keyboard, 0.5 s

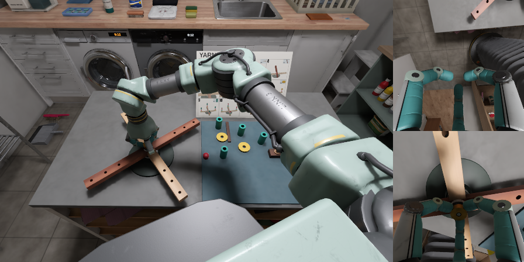R -177 567 400, 0 100 -1, 100 0 -4, 24, tips 0 -20 131, 19 7 132, -15 12 132. L -433 340 121, 0 100 0, 91 0 42, 22, tips 0 19 133, 17 -10 133, -16 -10 133. Base. Head -24 50. Camera 635, 0 77 64, 100 0 0

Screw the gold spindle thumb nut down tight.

R> e50 l1 x16 thumb 0 1 0 index -2 2 0 middle 0 -3 0
